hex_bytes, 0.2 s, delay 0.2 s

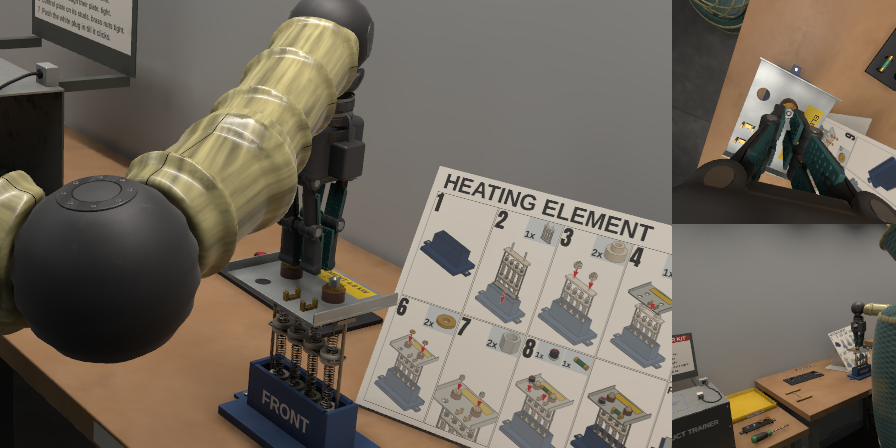R 10 431 1104, -1 100 0, 65 1 76, 9. Camera 646, 3 34 94, 100 -9 0

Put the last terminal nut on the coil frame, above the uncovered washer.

8057A380480080BCD1F14
